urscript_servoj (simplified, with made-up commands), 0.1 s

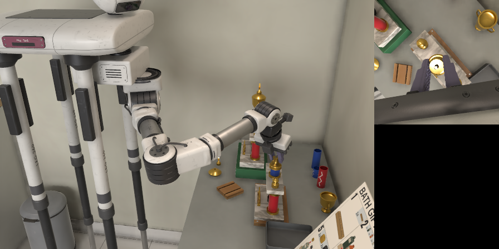R joints 71 84 -83 118 -86 74 -15, 707 -6 209, 21 38 -90, 88 -48 0, 23. Torso joints 668. Base. Camera 625 -1096 856, -19 88 -44, 98 20 -3
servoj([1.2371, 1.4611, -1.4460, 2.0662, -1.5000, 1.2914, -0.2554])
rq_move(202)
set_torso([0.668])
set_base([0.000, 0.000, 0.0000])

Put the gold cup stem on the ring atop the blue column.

rq_move(168)
set_base([0.000, 0.000, 0.0001])
